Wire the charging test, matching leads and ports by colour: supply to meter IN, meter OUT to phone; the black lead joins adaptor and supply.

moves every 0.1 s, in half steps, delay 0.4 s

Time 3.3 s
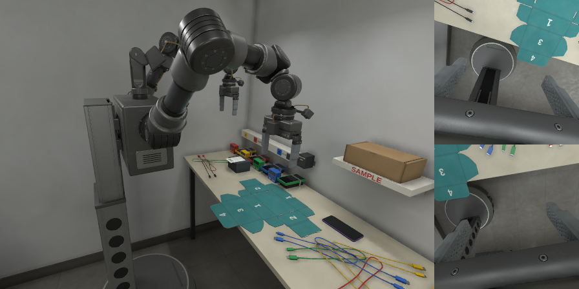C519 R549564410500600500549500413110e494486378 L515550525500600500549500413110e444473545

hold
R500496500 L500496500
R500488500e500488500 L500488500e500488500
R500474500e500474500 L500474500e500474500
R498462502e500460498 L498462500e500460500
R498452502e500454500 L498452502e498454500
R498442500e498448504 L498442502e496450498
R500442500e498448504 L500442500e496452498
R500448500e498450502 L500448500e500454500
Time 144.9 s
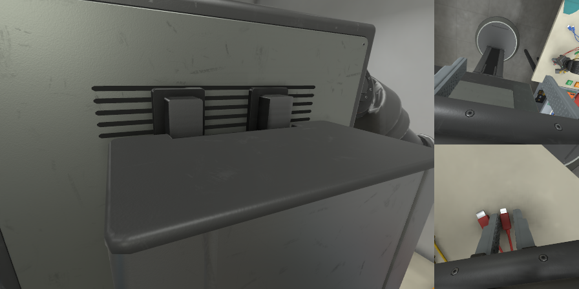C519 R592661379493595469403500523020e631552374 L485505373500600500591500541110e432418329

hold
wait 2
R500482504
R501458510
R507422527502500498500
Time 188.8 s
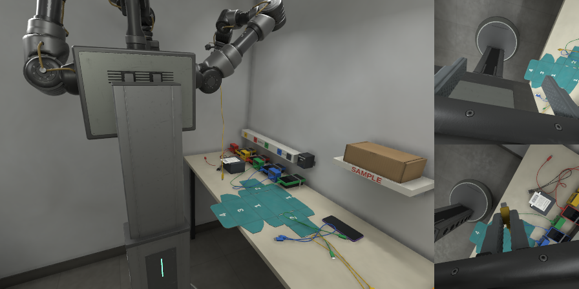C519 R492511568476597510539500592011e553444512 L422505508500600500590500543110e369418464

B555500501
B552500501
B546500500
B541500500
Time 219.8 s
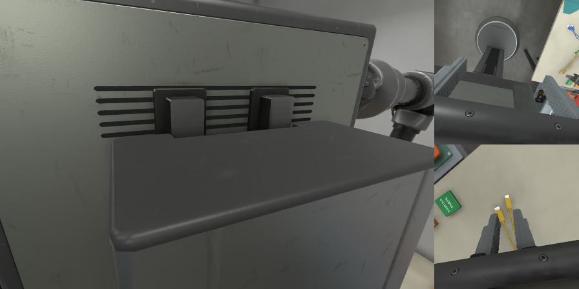C519 R623637375501595470400500496021e634509396 L485505373500600500591500541110e432418329

R502538486500498500500
R502548484
R502544486
R501530490500498500500
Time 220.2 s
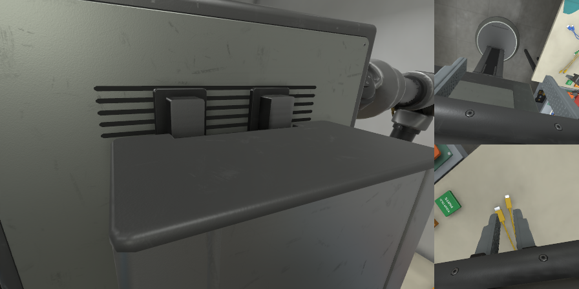C519 R623637375501595470400500496021e634509396 L485505373500600500591500541110e432418329

R501516494
hold
hold
hold
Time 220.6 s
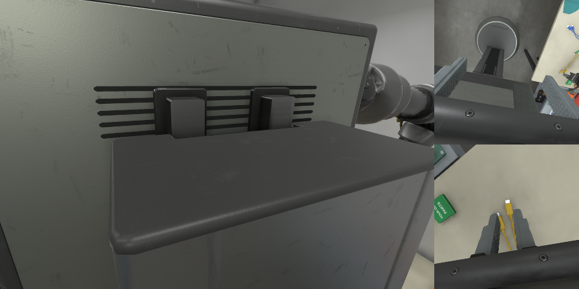C519 R623645372501595470400500495021e637519388 L486505373500600500591500541110e432418329

hold
hold
hold
hold
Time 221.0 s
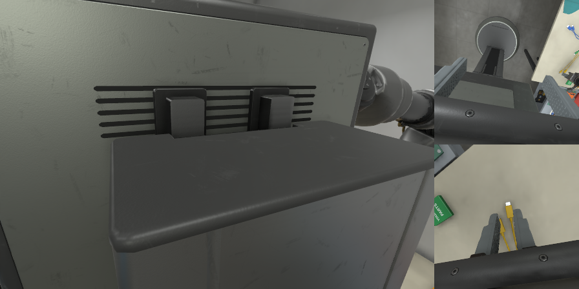C519 R623648372502595469400500494021e638521386 L485505373500600500591500541110e432418329

hold
R500512500498502500500
R498526500
R494544499500504500500
R494552499
R494550497500502500500
R498540500
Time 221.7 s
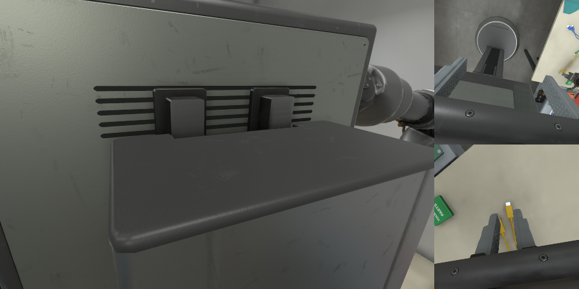C519 R623648372502595469400500495021e638522385 L485505373500600500591500541110e432418329

R498526500
R498516500
hold
R500502500
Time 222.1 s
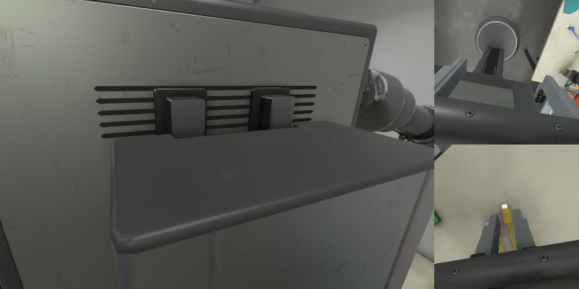C519 R622657372501595469400500497021e638533379 L486505373500600500591500541110e432418329

R500502500500500500479
hold
hold
hold
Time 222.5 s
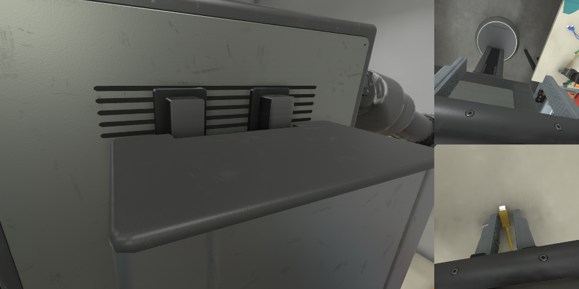C519 R622661372501595469400500497021e637537377 L485505373500600500591500541110e432418329

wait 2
R502482502500502500500
R497460510502506500500
R483426530504516498500
R468404549508528499500
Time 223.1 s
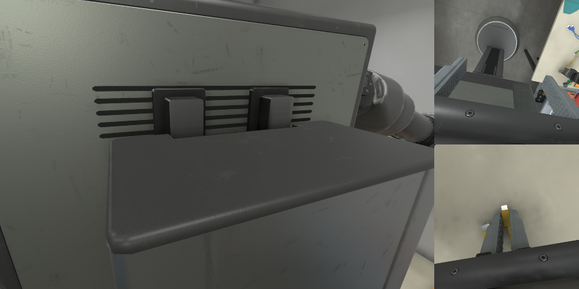C519 R622661372501595469400500497011e637537377 L485505373500600500591500541110e432418329

R454390569510538499500
R445390580512546499500
R442390588512550497500
R446390587510550497500
